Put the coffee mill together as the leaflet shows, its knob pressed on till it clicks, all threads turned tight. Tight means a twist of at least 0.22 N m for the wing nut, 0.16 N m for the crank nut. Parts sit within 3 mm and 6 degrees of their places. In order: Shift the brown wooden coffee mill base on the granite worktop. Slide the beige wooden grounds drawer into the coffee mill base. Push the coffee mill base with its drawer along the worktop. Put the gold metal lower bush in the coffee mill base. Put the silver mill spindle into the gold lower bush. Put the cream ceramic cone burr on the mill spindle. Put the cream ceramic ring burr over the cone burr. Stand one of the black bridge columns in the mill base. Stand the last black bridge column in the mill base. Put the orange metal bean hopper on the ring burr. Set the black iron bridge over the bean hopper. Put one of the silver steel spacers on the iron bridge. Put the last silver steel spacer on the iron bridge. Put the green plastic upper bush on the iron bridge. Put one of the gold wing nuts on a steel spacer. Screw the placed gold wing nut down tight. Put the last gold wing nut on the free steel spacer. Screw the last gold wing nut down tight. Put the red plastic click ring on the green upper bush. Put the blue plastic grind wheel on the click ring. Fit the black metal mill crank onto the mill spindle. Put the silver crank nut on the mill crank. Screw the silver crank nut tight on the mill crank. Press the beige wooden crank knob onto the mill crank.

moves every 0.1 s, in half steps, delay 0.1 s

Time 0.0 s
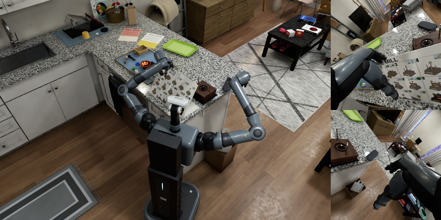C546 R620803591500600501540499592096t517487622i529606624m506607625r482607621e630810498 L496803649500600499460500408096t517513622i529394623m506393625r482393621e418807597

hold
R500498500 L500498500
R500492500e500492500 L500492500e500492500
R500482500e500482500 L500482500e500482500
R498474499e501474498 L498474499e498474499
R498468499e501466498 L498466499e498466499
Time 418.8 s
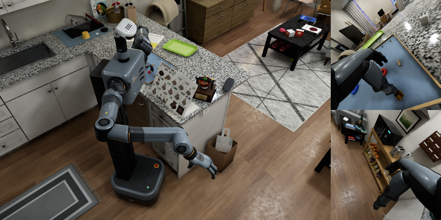C546 R536775416501600501597499476096t516487622i529606623m506607624r482607621e423726439 L448864726509599511432514428079t517503623i528407625m506407625r487460567e448741686

L501506508t497489501
L499490507t498489501
L499468504t499495500
L500440500t502504500
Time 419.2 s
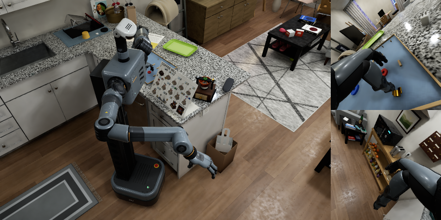C546 R536775417501600500597499476096t516487622i529606623m506607624r482607621e423726439 L448863727510599512432515428070t515493624i528407625m506407625r487460567e449740686

L501422498t502507499
L503416497
L501414498
L500416500
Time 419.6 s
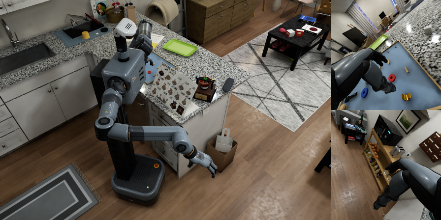C546 R536775417501600500597499476096t516487622i529606623m506607624r482607621e423725439 L448848727510599513432516428074t516498624i528407625m506407625r487460567e457728687

L500416503
L500414503
L500414500
L500414497
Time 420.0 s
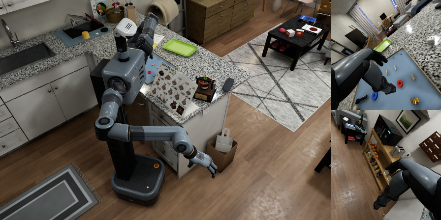C546 R536774417501600500597499476096t516487622i529606623m506607624r482607621e423725439 L448829727510599513432516428075t517499623i528407625m506407625r487460567e469716685

L501420498
L500450500
hold
hold
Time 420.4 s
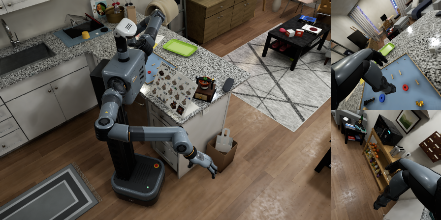C546 R536775416501600500597499476096t516487622i529606623m506607624r482607621e423725439 L449813727510599513432517428075t517499623i528407625m506407625r487460567e479709681

hold
hold
hold
L501498498
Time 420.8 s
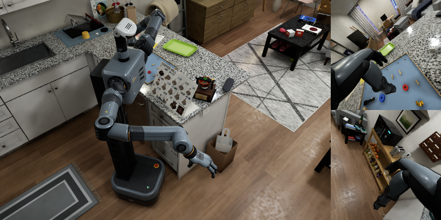C546 R536774417501600500597499476096t516487622i529606623m506607624r482607621e423725439 L448813727511599513432517428075t517499623i528407625m506407625r487460567e479709681

L501498498
hold
hold
hold
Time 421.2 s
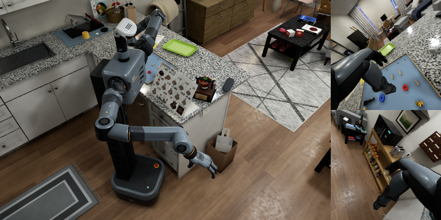C546 R536775417501600500597499476096t516487622i529606623m506607624r482607621e423725439 L448812727511599513432517428075t517499623i528407625m506407625r487460567e479709681

R500506500e500508500 L500506500e503510500
R501518498e500518500 L500518500e503522500
R501530498e500530500 L501528498e501532498
R500538500e500540500 L501538498e501540498
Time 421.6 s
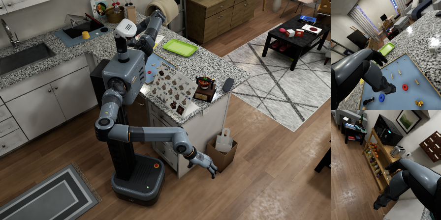C546 R536777417501600500597499476096t516487622i529606623m506607624r482607621e423727439 L448815727511599513432517428075t517499623i528407625m506407625r487460567e479712681

R499548502e500546500 L500548500e499546502
R500556500e500546500 L499556502e491548505
R500550500e500544500 L499552502e495544503
R500542500e500542500 L500542500e499542502
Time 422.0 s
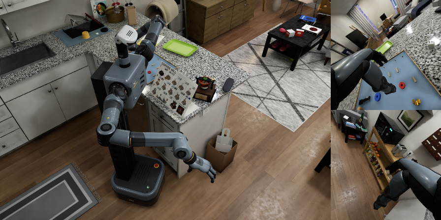C546 R536787417501600500597499476096t516487622i529606623m506607624r482607621e423737439 L448825727511599513432517428075t517499623i528407625m506407625r487460567e478721681

R500536500e500538500 L500536500e501536498
R500538500e500538500 L501538498e501540498
R500542500e500542500 L498542499e500544500
R500544500e500544500 L500542500e500542500
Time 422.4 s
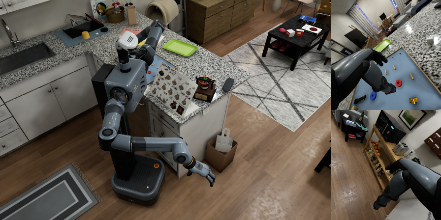C546 R536796417501600500597499476096t516487622i529606623m506607624r482607621e423746439 L448834727511599513432517428075t517499623i528407625m506407625r487460567e478730681

R500540500e500542500 L500540500e500542500
R498540499e500540500 L500540500e500542500
R498542499e500542500 L500542500e500542500
R500540500e500542500 L500542500e500542500
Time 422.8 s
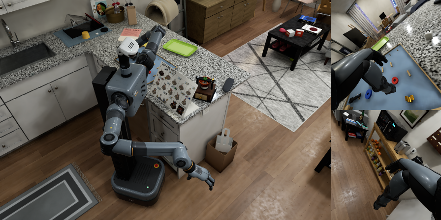C546 R536806417501600500597499476096t516487622i529606623m506607624r482607621e423755439 L448844727511599513432517428075t517499623i528407625m506407625r487460567e478740681

R500538500e500542500 L500540500e500542500
R500536500e500540500 L500536500e503540500
R500530500e500536500 L500528500e505536497
R500518500e500526500 L500518500e505524497
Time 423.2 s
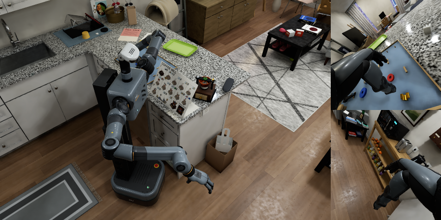C546 R536814417501600500597499476096t516487622i529606623m506607624r482607621e423765439 L448853727511599513432517428075t517499623i528407625m506407625r487460567e479749681

L500506500
hold
hold
hold
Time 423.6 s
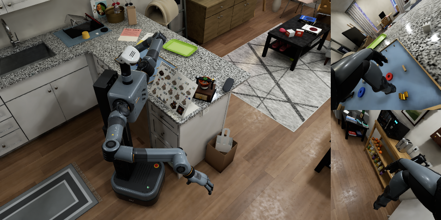C546 R536817417501600500597499476096t516487622i529606623m506607624r482607621e423768439 L448854727511599513432517428075t517499623i528407625m506407625r487460567e479752680

hold
L500488500
L500474500t500496500i500503500m500502499
R500502500 L497470497499506502500t500490500i499509500m500508499
